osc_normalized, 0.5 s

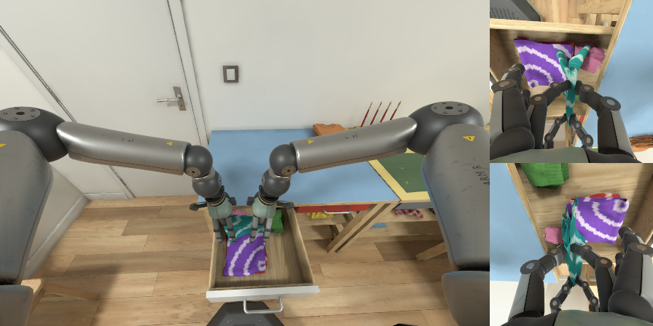R 441 -56 845, 10 16 -98, -100 1 -10, 0, tips 0 -13 144, 23 78 145, 0 5 146, -23 82 144. L 442 54 845, 10 -16 -98, 100 0 10, 0, tips 0 10 144, 23 -77 146, 0 -6 147, -23 -78 145. Base. Camera 138 -2 1411, 73 -2 -69, -3 -100 0

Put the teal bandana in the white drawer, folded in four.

[-0.158, 0.003, -0.080, 0.001, 0.062, 0.014, 1.00, 0.000, 0.000, 0.000, 0.000, 0.000, 0.000, 0.000, 0.000, 0.000, 0.000, 0.000, 0.000, -0.152, -0.001, -0.075, 0.000, 0.059, -0.011, 1.00, 0.000, 0.000, 0.000, 0.000, 0.000, 0.000, 0.000, 0.000, 0.000, 0.000, 0.000, 0.000, 0.000, 0.000, 0.000]
